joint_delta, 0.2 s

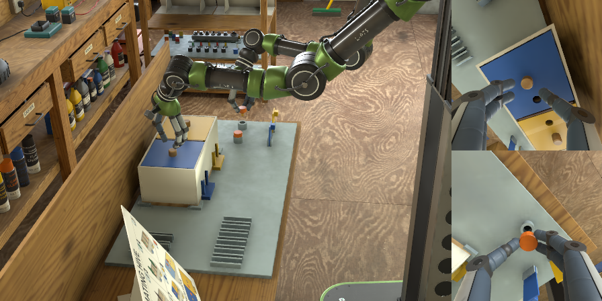R joints 28 4 90 38 -79 109, 501 -367 97, 1 0 -100, -76 -65 -1, 21, tips 0 -19 145, 12 20 147, -12 20 146. L joints -14 38 57 20 -62 149, 712 34 194, -5 1 -100, 75 -66 -4, 38, tips 0 28 145, 12 -27 147, -12 -27 146. Torso joints 825. Base. Camera 519 1687 1089, 2 -87 -49, -100 0 -4

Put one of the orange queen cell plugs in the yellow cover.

R483504589489438570485t500512496i500489497m500492497 L500501499500500500499t500500500i500500500m500500500 B500500500
